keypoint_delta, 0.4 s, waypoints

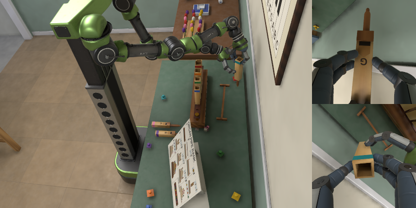R 335 1080 1191, 5 100 -3, -66 5 75, 32, tips 0 -25 145, 12 24 146, -12 24 147. L 325 1160 1205, 50 52 -70, 82 -2 57, 26, tips 0 22 145, 12 -19 146, -12 -22 146. Base. Camera 1481, -11 76 64, 99 14 0

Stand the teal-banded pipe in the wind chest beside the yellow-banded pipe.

R500501499486501515512499487t500532484i500476491m500475490 L500499500487502491514501510t500482494i500513495m500520492 B500500500
